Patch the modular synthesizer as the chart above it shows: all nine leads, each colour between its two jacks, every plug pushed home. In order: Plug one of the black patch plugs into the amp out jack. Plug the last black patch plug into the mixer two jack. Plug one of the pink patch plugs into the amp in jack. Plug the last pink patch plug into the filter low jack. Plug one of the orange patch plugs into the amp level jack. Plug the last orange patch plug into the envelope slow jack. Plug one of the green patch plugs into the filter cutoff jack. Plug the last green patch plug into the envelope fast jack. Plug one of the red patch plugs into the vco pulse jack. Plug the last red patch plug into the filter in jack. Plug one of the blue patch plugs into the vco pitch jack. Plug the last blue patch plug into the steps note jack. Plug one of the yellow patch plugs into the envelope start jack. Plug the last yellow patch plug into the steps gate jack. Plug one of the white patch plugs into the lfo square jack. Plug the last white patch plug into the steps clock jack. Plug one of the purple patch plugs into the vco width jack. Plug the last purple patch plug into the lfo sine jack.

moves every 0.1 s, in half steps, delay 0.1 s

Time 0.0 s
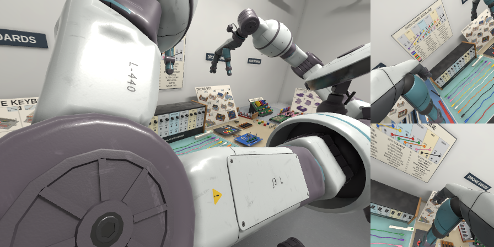C521 R550511487500600499453501588119t521486652i530630654m506630655e668496493 L484505381500600501546500411119t521514652i530370654m506370654e487525272

hold
Ri499500500m500498500
Ri497500500m500476498
Ri494500500m501446482
Ri493500499m502435454
Rm502454449
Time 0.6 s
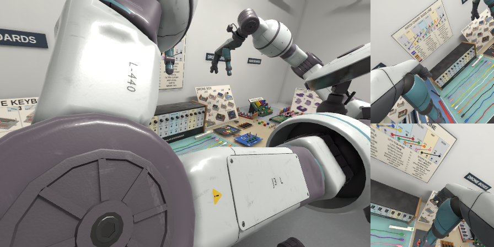C521 R550511487500600499453501588108t521486652i527630653m506600650e668496493 L484505381500600500546500411119t521514652i530370654m506370654e487525272

Rm502481465
hold
Rm500499493
Rm500500495
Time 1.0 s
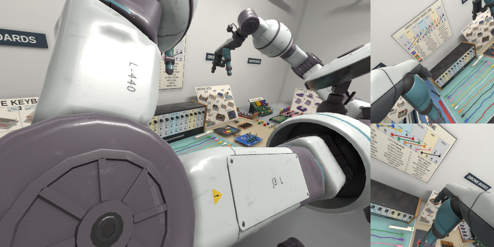C521 R550511487500600499453501588083t521486652i522626654m508554598e668496493 L484505381500600500546500411119t521514652i530370654m506370654e487525272

Rm500500496 Li499500500m500502500
Li497500500m500524498
Li494500500m500554482
Li493500499m502565454
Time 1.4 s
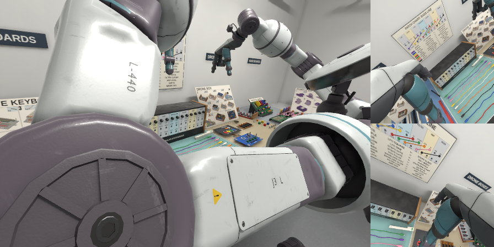C521 R550511487500600499453501588083t521486652i522626654m508554593e668496493 L484505381500600500546500411119t521514652i529370654m506378654e487525272

Lm503545449
Lm502519465
hold
Lm500502492
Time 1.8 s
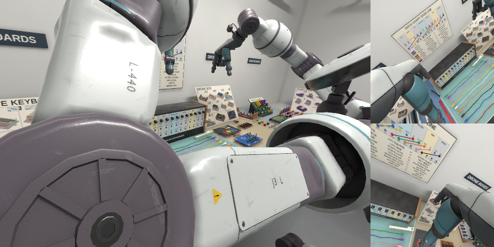C521 R550511487500600499453501588083t521486652i522626654m508554593e668496493 L484505381500600500546500411084t521514652i522374654m508444601e487525272

Lm500500495
B499502501
B495505503
B491511507
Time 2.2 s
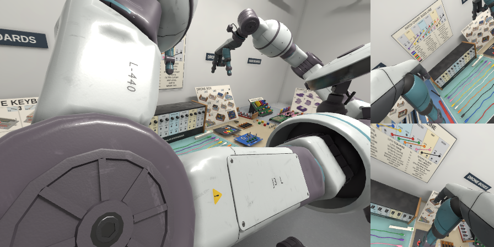C521 R550511487500600499453501588083t521486652i522626654m508554593e667496493 L484505381500600500546500411083t521514652i522374654m508446594e487525271

B486517511
B481523514
B477527517
B474531519
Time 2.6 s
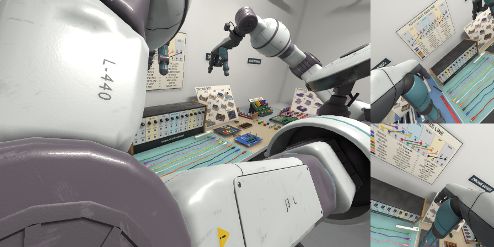C521 R543511477500600499451501587083t521486652i522626654m508554593e660496486 L480505369500600500549500413083t521514652i522374654m508446593e486524259

B472533522
B470535523
B469537524
B468538523
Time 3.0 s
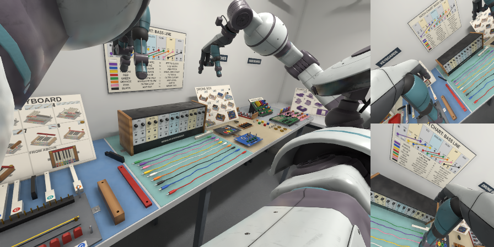C521 R528511454500600499446501584083t521486652i522626654m508554593e645496470 L472505342500600500554500416083t521514652i522374654m508446593e485525234

B468537523
B470535523
B472533522
B475530519
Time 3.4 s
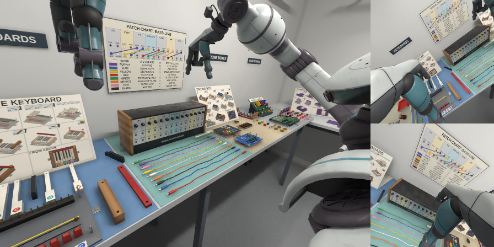C521 R513511427500600499440501580083t521486652i522626654m508554593e629496451 L465505311500600501560500420084t521514652i522374654m508446593e485525205

B478526516
B482521514
B486516511
B491511507
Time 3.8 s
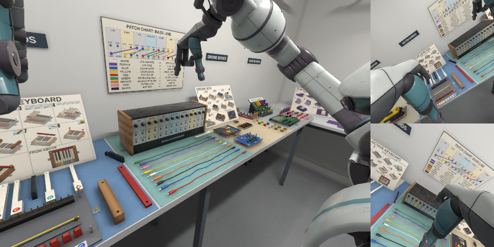C521 R503511407500600500436500577083t521486652i522626654m508554593e618496437 L461505289500600501564501423084t521514652i522374654m508446593e487525183

hold
hold
hold
hold
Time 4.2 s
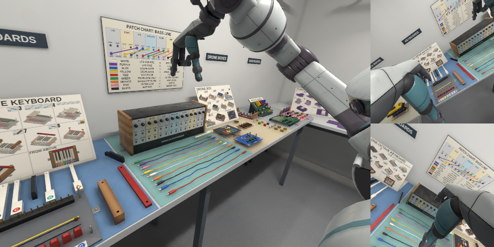C521 R501511401500600500435500576083t521486652i522626654m508554593e615496433 L460505283500600501565501424084t521514652i522374654m508446593e487525178

hold
hold
hold
hold
